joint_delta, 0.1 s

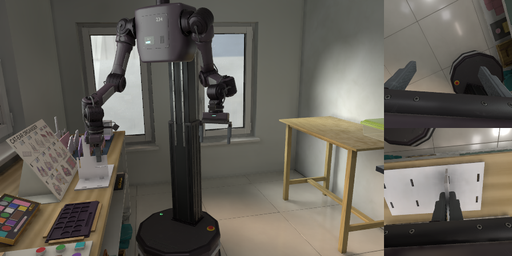R joints 17 5 -24 62 -40 -72 -69, 472 -100 845, 0 -1 -100, 77 64 -1, 4. L joints -30 -9 43 116 -62 -68 30, 245 371 926, 17 3 -99, 17 -99 0, 110. Torso joints 944. Base. Camera 1304 866 1251, -85 -49 -22, -49 87 -3

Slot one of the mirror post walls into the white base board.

R501501494495504506500496 B500500500
